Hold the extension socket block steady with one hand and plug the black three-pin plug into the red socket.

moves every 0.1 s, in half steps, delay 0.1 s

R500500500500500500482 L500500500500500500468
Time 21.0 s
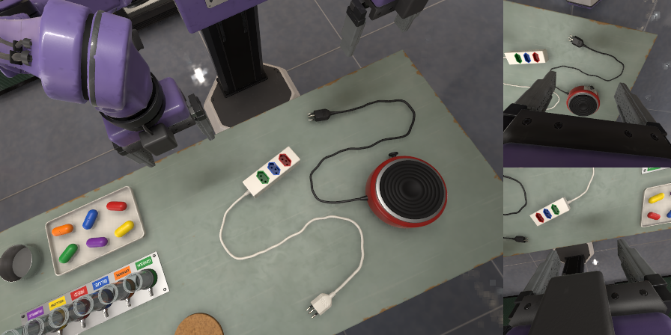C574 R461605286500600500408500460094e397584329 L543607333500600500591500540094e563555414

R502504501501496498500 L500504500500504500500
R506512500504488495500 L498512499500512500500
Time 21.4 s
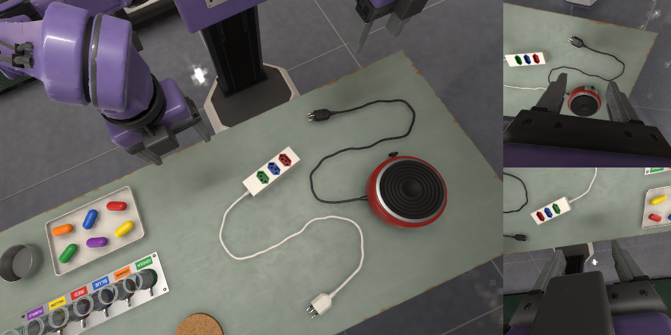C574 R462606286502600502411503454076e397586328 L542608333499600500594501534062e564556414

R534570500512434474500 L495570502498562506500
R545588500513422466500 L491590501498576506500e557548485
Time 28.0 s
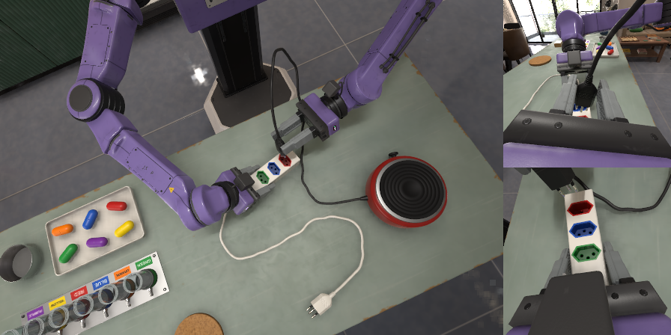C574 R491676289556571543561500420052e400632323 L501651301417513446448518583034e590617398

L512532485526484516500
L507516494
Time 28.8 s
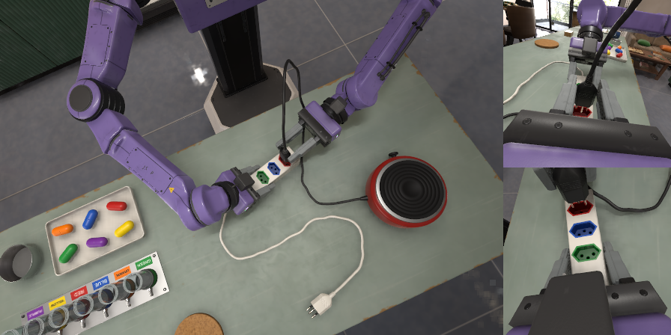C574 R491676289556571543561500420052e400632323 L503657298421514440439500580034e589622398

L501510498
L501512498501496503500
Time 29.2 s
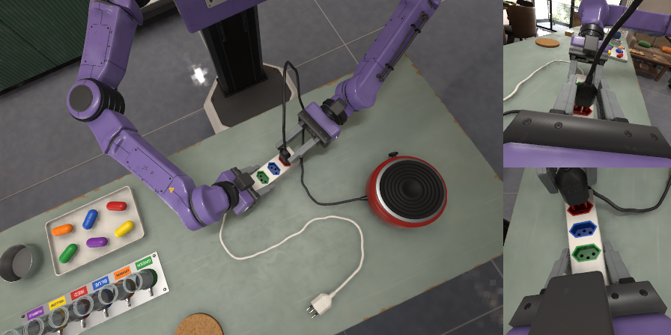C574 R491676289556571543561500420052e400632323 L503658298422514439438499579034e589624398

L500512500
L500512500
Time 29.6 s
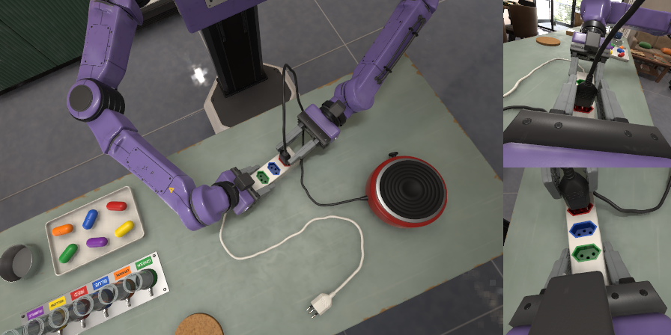C574 R491676289556571543561500420052e400632323 L503660298422513439438498578034e589625398

L499514502
L499514502
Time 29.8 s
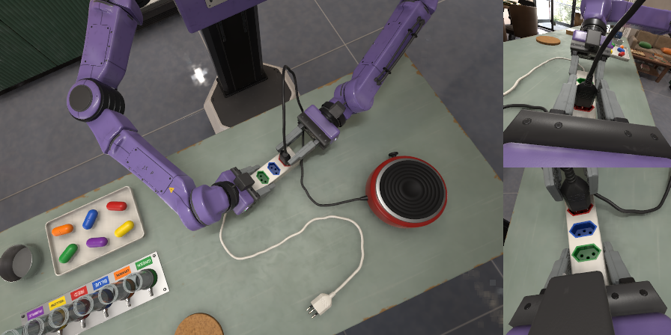C574 R491676289556571543561500420052e400632323 L503662298422513439438498578034e589626398

L500512500
L500512500
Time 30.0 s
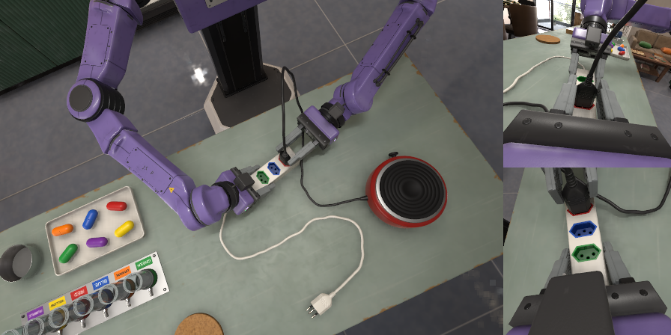C574 R491676289556571543561500421052e400632323 L503663298422513439438498578034e589627398

L500512500
L500514500
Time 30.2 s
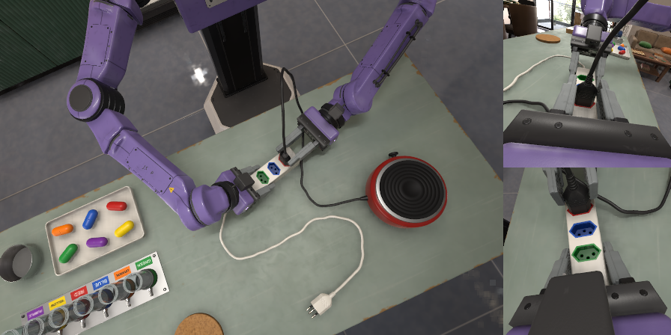C574 R491676289556571543561500420052e400632323 L504663298422513439438499579034e588628398

L500518500502500501500
L500520500
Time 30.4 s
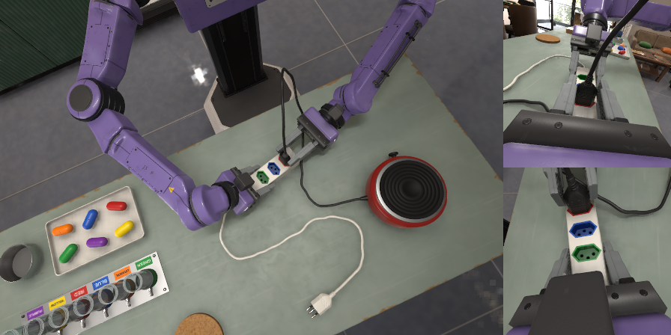C574 R491676289556571543561500420052e400632323 L504664298422513439438499579034e588628398

L500520500
L500518500
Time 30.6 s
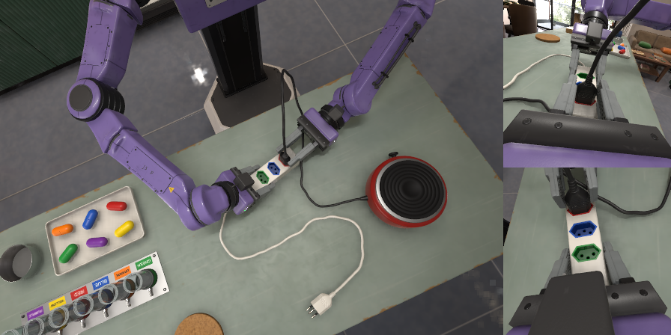C574 R491676289556571543561500420052e400632324 L504665298422513439438498579034e588629398

L500522500
L500526500
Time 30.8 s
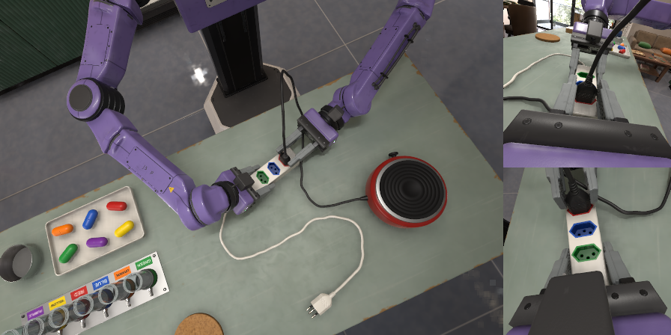C574 R491676289556571543560500420052e400632323 L504666298422512439438499579034e588629398

L500526500
hold
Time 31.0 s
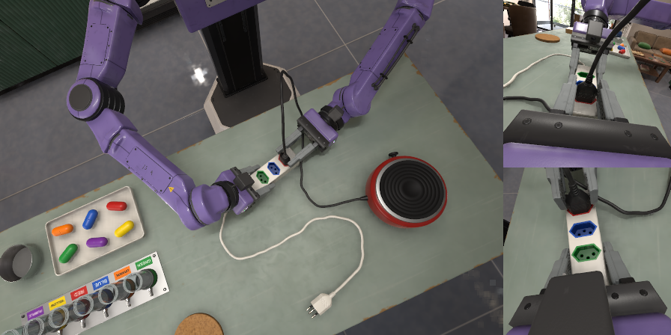C574 R491676289556571543560500420052e400632324 L503666298422511439438499579034e588630398

hold
L501526498
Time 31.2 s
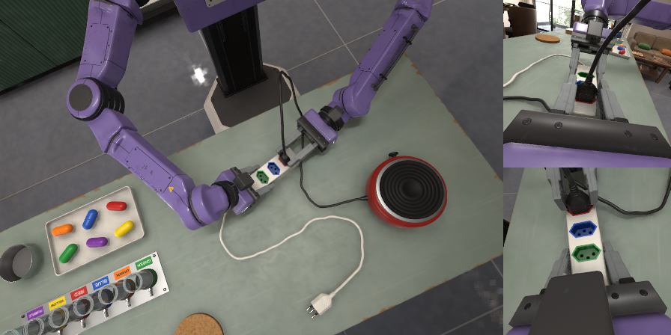C574 R491676289556571543560500420052e400632324 L503666298422511439438499579034e588631398

L501528498
L500532500
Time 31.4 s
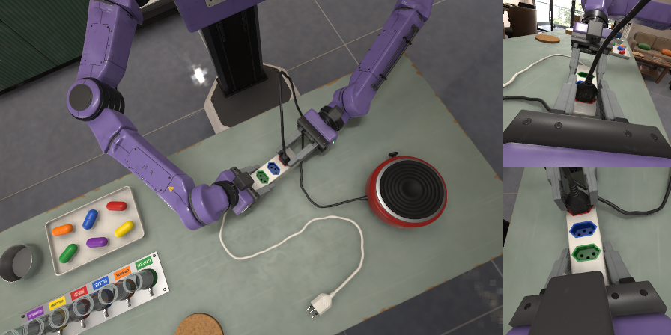C574 R491676289556571543560500420052e400632324 L503666298422511439438499579034e588631398

L500528500
hold
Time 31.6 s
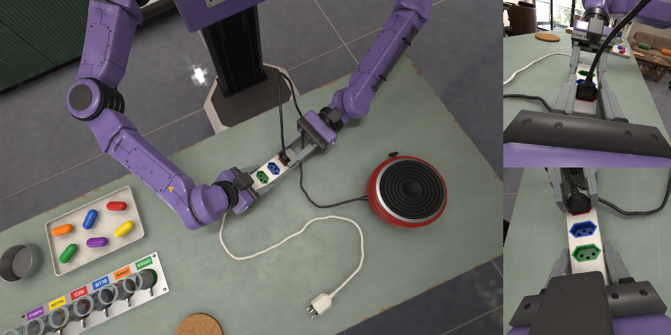C574 R491676289556571543560500420052e400632324 L503667298422511439438499579034e587631398

hold
L500518500
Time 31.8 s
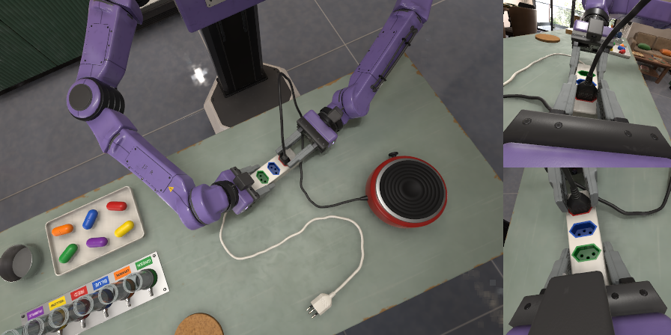C574 R491676289556571543560500420052e400632324 L503667298422511439438499579034e587631398

L500512500
L500504500
L500498500
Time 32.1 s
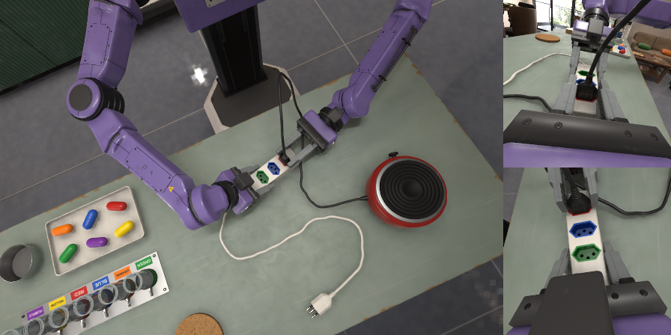C574 R491676289556571543560500420052e400632324 L503667298422511439438499579034e588631398

hold
L500496500
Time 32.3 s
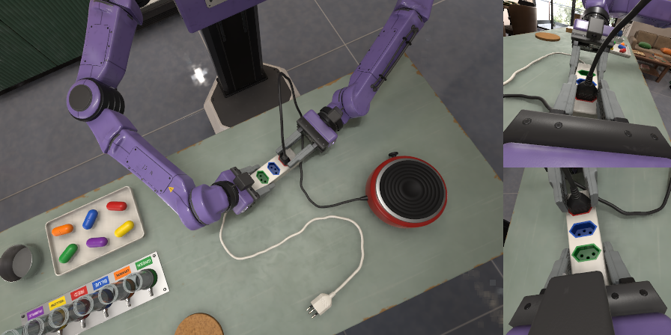C574 R491676289556571543561500420052e400632323 L503667298422513439438498579034e588630398

R500500500
hold
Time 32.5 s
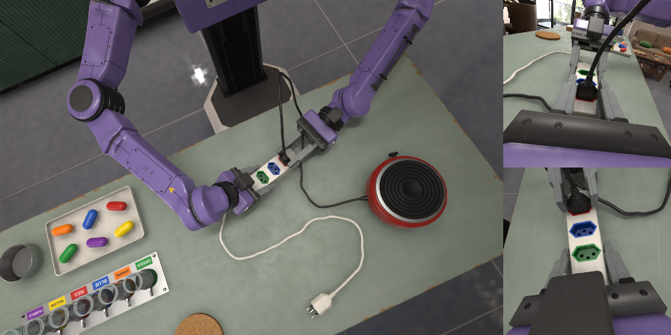C574 R491676289556571543561501421052e400632323 L503667298422513439438498578034e588629398

R500500500498500499500
L500498500500500500524
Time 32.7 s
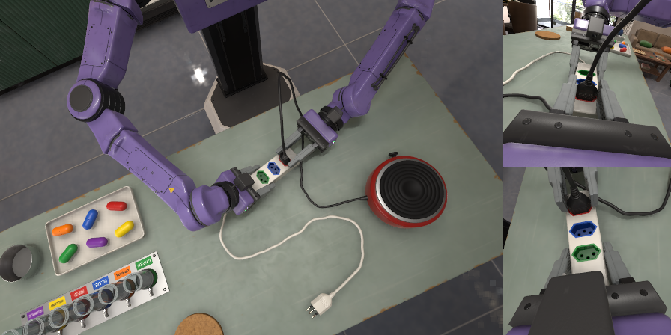C574 R491676289556570543561501421052e400632323 L503667298422514439438498578034e588629398

hold
hold
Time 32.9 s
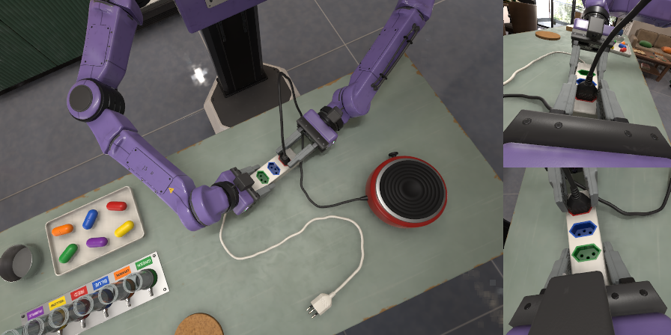C574 R491676289556570543561500421052e400632323 L503667298422514439438498578034e588629398

hold
L501502503
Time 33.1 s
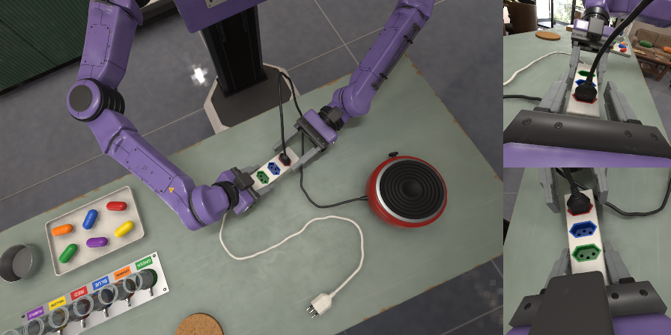C574 R491676289556571543561500421052e400632324 L503666298422514439438498579058e588629398

L508500507
L518498515
L538490529
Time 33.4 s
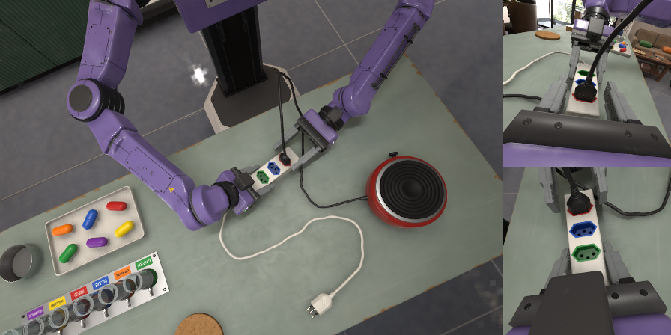C574 R491676289556571543561500421052e400632324 L504666298422514439438498578058e589629399

L556482544
L575470558
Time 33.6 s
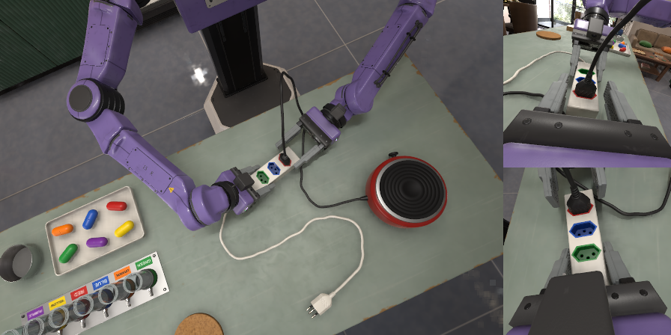C574 R491676289556571543561500421052e400632324 L507666301422514439438498578058e592627403

L583458565e549456580
L582444567e545450585
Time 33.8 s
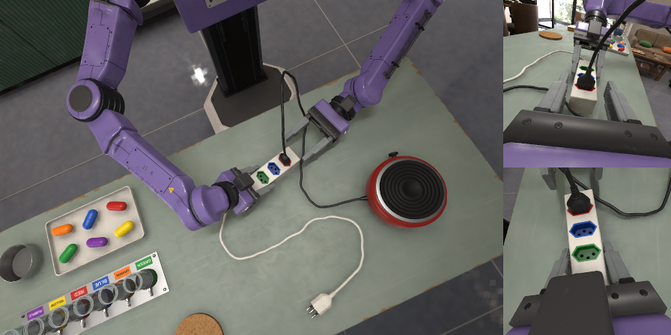C574 R491676289556571543561500421052e400632324 L514663306422514438438498578058e596623409

L579436563e539444585
L567436555e527448576
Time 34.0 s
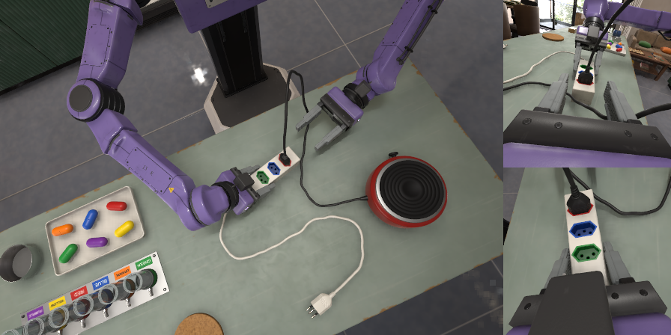C574 R491676289556571543561500421052e400632323 L521658312423514438437498578058e600619417

L556444544e519454565
L539458532e511470545
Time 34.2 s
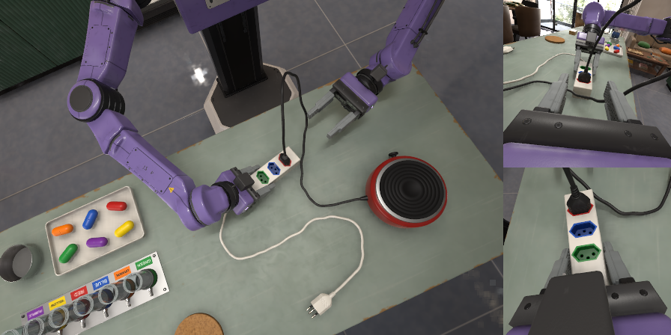C574 R491676289556571543561500421052e400632323 L527653316423513438437498578058e602614423

L526472522e506480530
L513486511e504492518
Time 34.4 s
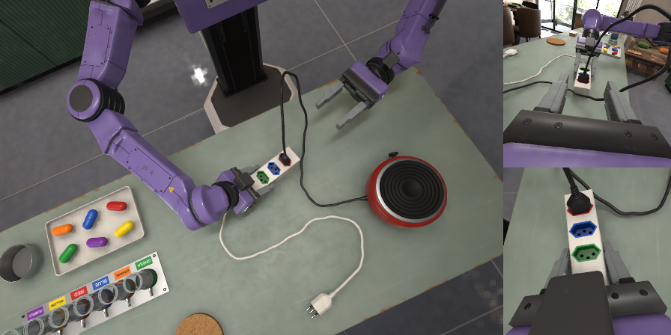C574 R491676289556571543561500421052e400632324 L530650319422513438438498578058e602613425

hold
hold
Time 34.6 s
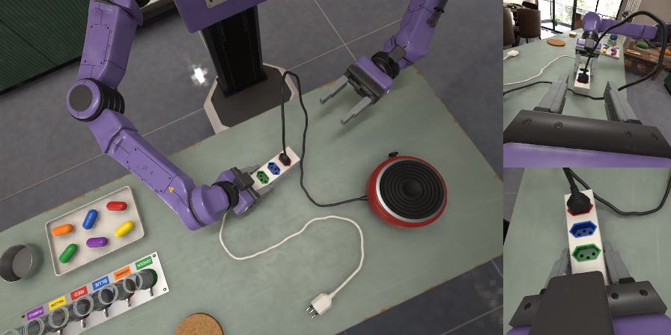C574 R491676289556571543561500421052e400632324 L532648320422513439438498578058e603612427

hold
hold
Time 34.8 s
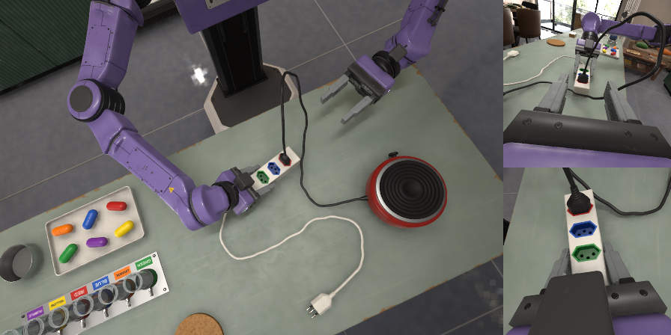C574 R491676289556571543561500421052e400632323 L532648320422513439438498578058e603612427

R500500500500500500510
hold
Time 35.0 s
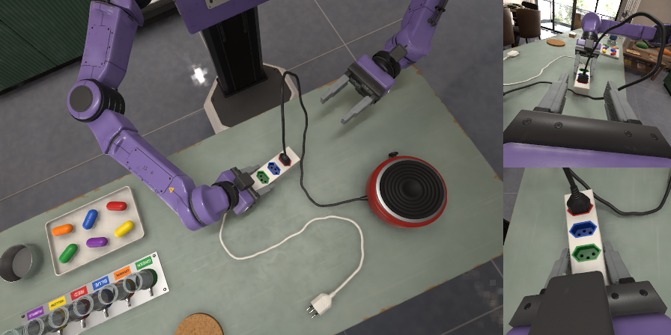C574 R491676289556571543561500421061e400632323 L532648320422513439438498578058e603612427

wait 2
R496496499
R491490495
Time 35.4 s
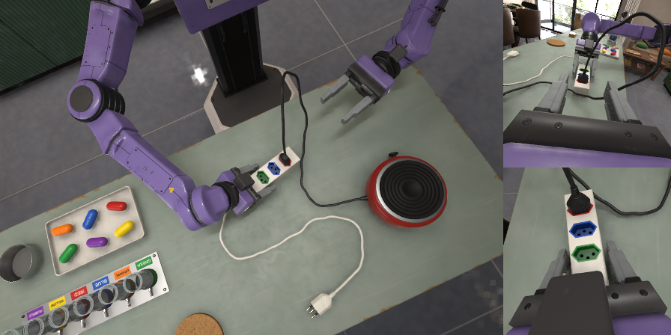C574 R491676289556571543561500421062e400632323 L532648320422513439438498578058e603612427

R481474489
R468456482
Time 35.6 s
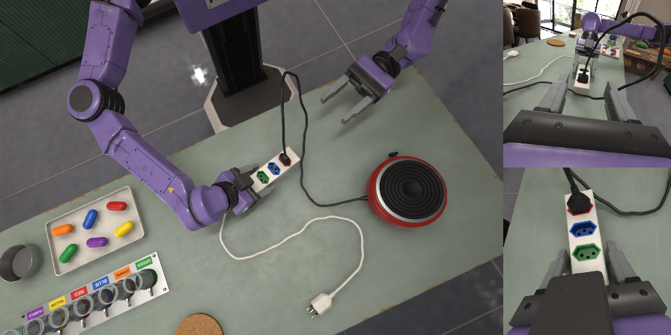C574 R490675288556571543561500421062e400632323 L532648320422513439438498578058e603612427

R461436484
R462420494
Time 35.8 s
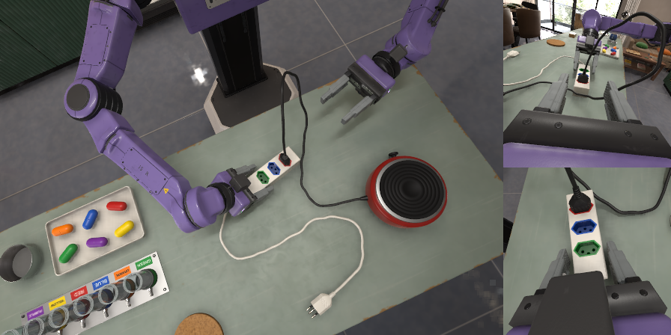C574 R489673287556571543561500421062e399631323 L532648320422513439438498578058e603612427

R469412510
R475412521
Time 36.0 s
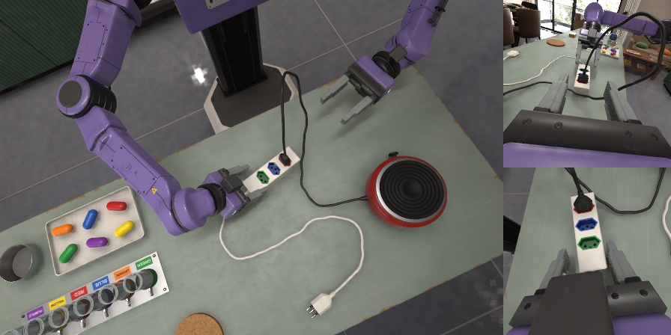C574 R485666286556571543561500420062e396628324 L532648320422513439438498578058e603612427

R480424525
R486444520
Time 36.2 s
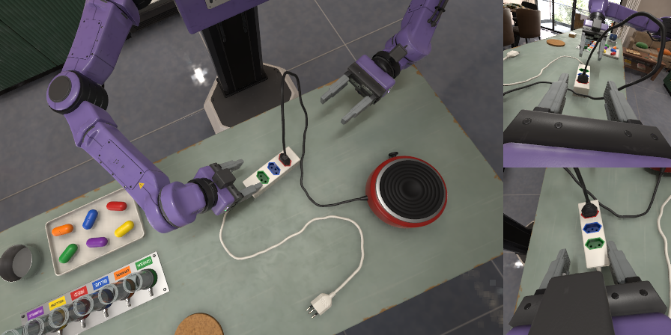C574 R483659287556571543561500420062e393625324 L532648320422513439438498578058e603612427

R493466514
hold
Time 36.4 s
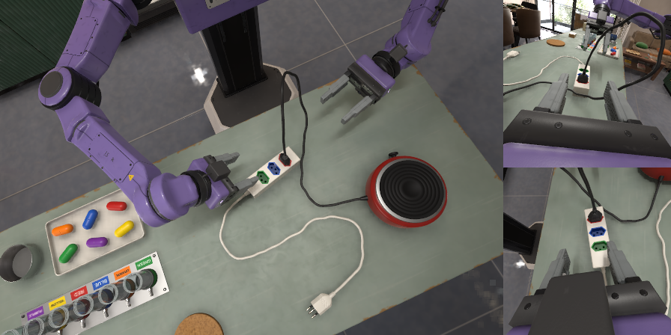C574 R481653289556571543561500420062e391623325 L532648320422513439438498578058e603612427

hold
R500500500
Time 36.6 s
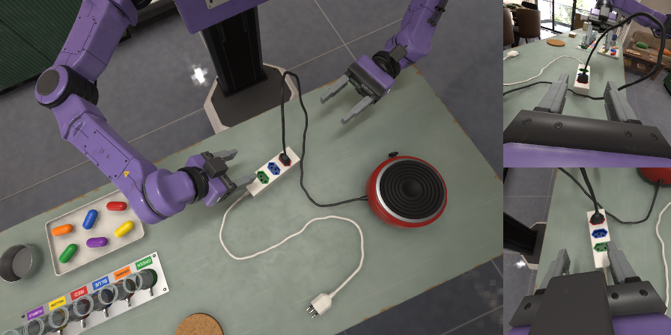C574 R481651290556571543561500420062e390622325 L532648320422513439438498578058e603612427

hold
hold
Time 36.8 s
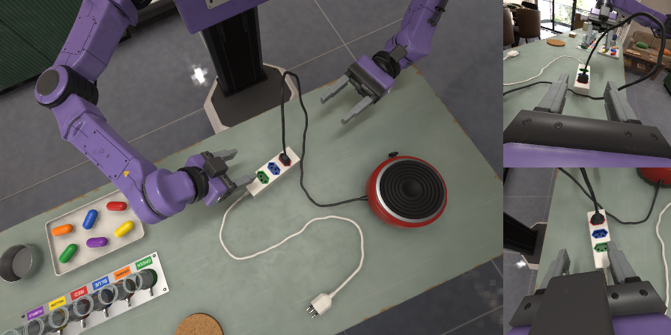C574 R481651290556571543561500421062e390622325 L532648320422513439438498578058e603612427

hold
hold
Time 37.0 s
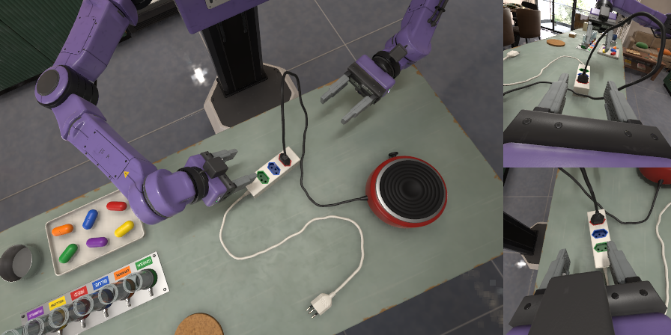C574 R481651290556571543561500421062e390622325 L532648320422513439438498578058e603612427

hold
hold
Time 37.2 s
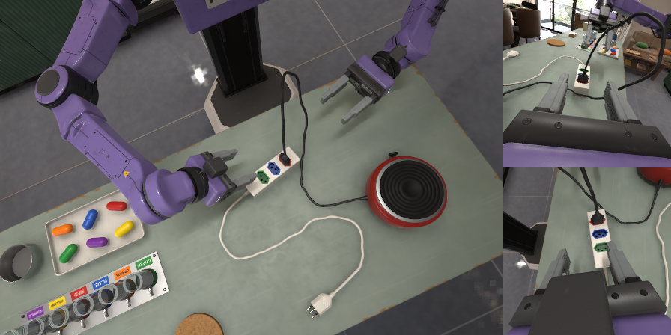C574 R481651290556571543561500421062e390622325 L532648320422513439438498578058e603612427

hold
hold
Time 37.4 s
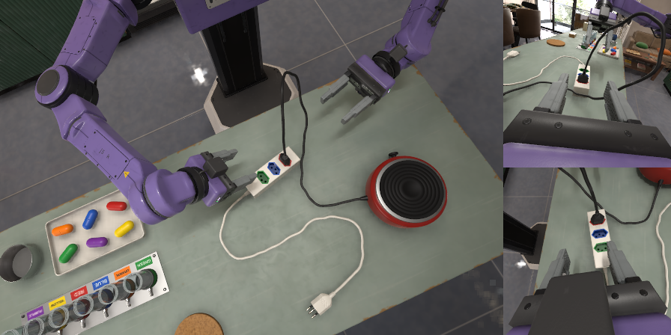C574 R481651290556571543561500421062e390622325 L532648320422513439438498578058e603612427

done
